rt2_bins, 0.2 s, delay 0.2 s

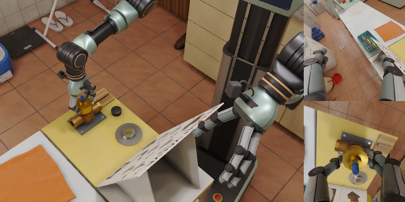R 437 -390 94, 0 0 -100, -99 -16 0, 50, tips 0 -34 145, 12 34 146, -12 34 147. L 590 152 485, 70 -28 -66, -60 -72 -34, 126, tips 0 75 145, 12 -74 147, -12 -74 147. Base. Camera 938 245 1036, -53 -36 -77, -57 82 1

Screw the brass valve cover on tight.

0 129 128 128 127 126 141 146 128 123 128 128 132 128 128 133 128 128 128 128 128 128 128 0 128 128 128 128 128 128 128 128 128 128 128 128
